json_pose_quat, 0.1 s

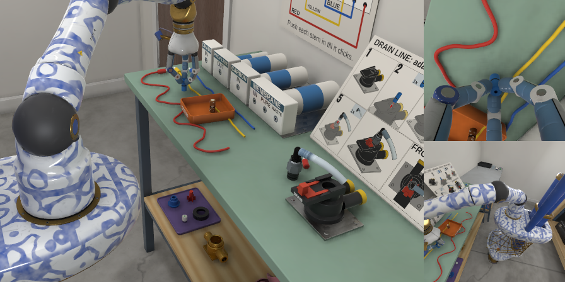R 510 410 51, 1 0 -100, 100 -1 1, 10, tips 0 -12 146, 13 7 146, -11 6 146. Base. Camera -20 -788 674, 39 74 -54, 89 -45 3
{"arm": {"position": [0.510, 0.410, 0.051], "rotation": [0.003, 0.709, 0.705, 0.003], "gripper": 0.010, "thumb": [0.000, -0.012, 0.146], "index": [0.013, 0.007, 0.146], "middle": [-0.011, 0.006, 0.146]}, "base": [0.000, 0.000, 0.000]}

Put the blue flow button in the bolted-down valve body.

{"arm": {"position": [0.509, 0.410, 0.090], "rotation": [0.003, 0.709, 0.705, 0.002], "gripper": 0.000, "thumb": [0.000, -0.004, 0.142], "index": [0.002, 0.001, 0.140], "middle": [0.000, 0.001, 0.141]}}
